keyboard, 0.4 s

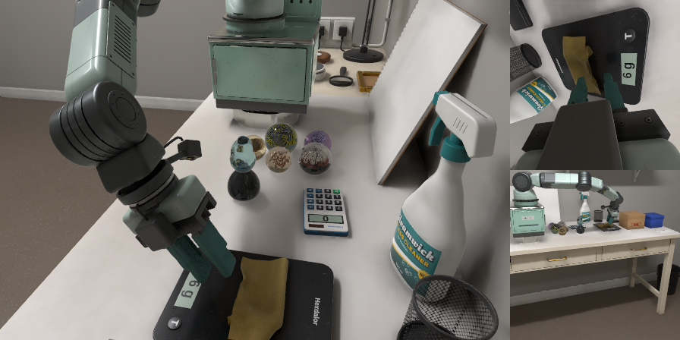R -62 355 317, 48 87 -11, -85 49 19, 30. Camera 425, -1 54 84, 100 2 0

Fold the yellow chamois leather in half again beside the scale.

> d15 f3 s3 i3 j11 x8
